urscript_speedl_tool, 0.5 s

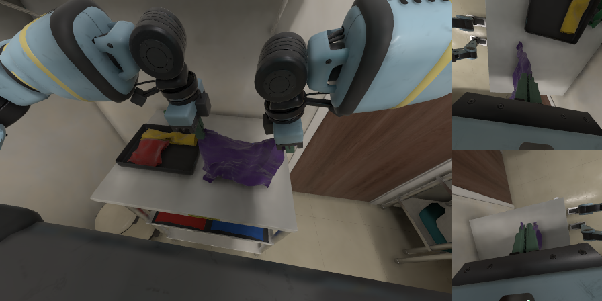R 160 282 252, 38 92 9, -13 15 -98, 2. L -67 272 290, 13 98 15, 14 -17 98, 2. Base. Head 8 50. Camera 518, 0 76 65, 100 0 0

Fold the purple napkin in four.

speedl(in_tool([-0.030, -0.054, 0.085, -0.04, 0.01, -0.02]), a=5) # right
rq_move(255) # right
speedl(in_tool([0.012, 0.054, 0.090, 0.06, 0.01, -0.01]), a=5) # left
rq_move(249) # left
set_base([0.000, 0.000, 0.000])
set_head([0.00, 0.00])
